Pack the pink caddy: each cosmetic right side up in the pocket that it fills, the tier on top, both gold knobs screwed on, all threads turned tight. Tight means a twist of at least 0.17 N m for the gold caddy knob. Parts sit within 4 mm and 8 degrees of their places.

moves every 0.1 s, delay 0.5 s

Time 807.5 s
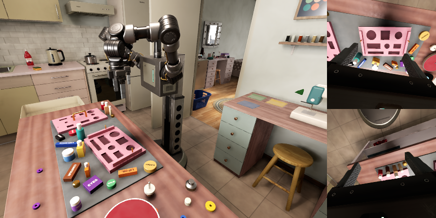C525 R428586554500600500552500415110e386503599 L445569439500600500552500415110e506494458

hold
R500498500 L500498500
R500493500e500493500 L500493500e500493500
R500485500e500485500 L500485500e500485500
R500478500e500478500 L500478501e500478500
R500474501e501475502 L501473501e500476502
R500472501e501475503 L500472501e499475503
R500474501e501477501 L500474500e499476502
R500477500e500478500 L500477500e500477500
R500479500e500478499 L500479500e500478499
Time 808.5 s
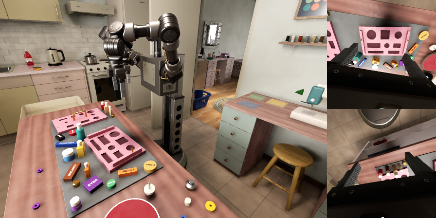C525 R428582554500600500552500415110e386498599 L445565439500600500552500415110e506490458

R500479499e500478499 L500479500e500478499
R500477500e500477500 L500477500e500477500
R500478500e500478499 L500477500e500478500
R500478501e500478500 L500478500e500478500
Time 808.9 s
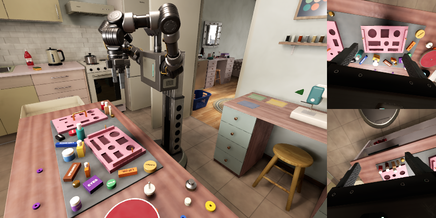C525 R428573554500600500552500415110e386490600 L445556439500600500552500415110e506482459

R500479501e500478499 L500479500e500478499
R500479500e500478499 L500479500e500478499
R500481500e499479498 L500481500e501479498
R501487500e498485497 L500487501e501484497
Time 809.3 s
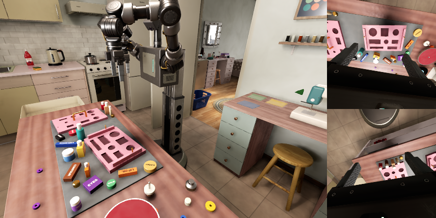C525 R428563554500600500552500415110e386479600 L445546439500600500552500415110e506471459

hold
R500499500 L500499500
hold
hold
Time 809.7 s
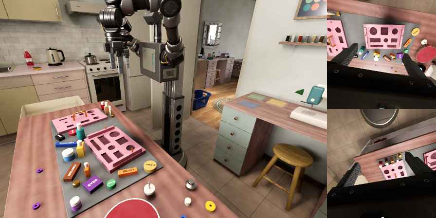C525 R428554554500600500552500415110e386470600 L445537439500600500552500415110e506462458

hold
hold
hold
L502499499500501501500
